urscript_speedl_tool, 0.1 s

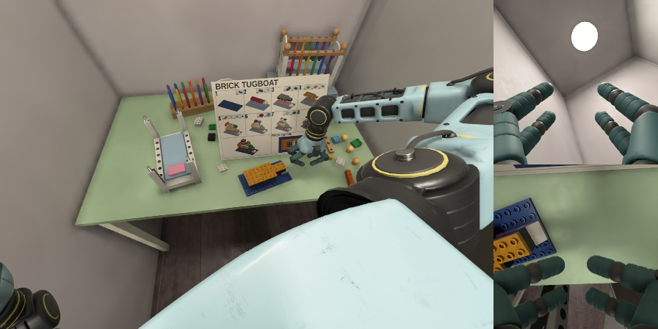R 211 577 377, 1 99 -12, 100 0 8, 19, tips 19 -17 109, 19 18 109, -19 17 109, -19 -17 109. L -315 169 9, 15 -95 27, 81 27 52, 46, tips 19 31 131, 19 -32 131, -19 -31 131, -19 31 131. Base. Head -34 57. Camera 659, 0 84 54, 100 0 0

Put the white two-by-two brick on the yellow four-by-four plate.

speedl(in_tool([0.100, 0.268, 0.032, 0.09, 0.22, 1.00]), a=5) # right
rq_move(212) # right
set_thumb([0.000, 0.000, 0.000]) # right
set_index([0.000, 0.000, 0.000]) # right
set_middle([0.000, 0.000, 0.000]) # right
set_ring([0.000, 0.000, 0.000]) # right
speedl(in_tool([0.000, 0.000, 0.000, 0.00, 0.00, 0.00]), a=5) # left
rq_move(149) # left
set_thumb([0.000, 0.000, 0.000]) # left
set_index([0.000, 0.000, 0.000]) # left
set_middle([0.000, 0.000, 0.000]) # left
set_ring([0.000, 0.000, 0.000]) # left
set_base([0.000, 0.000, 0.00])
set_head([0.00, 0.00])
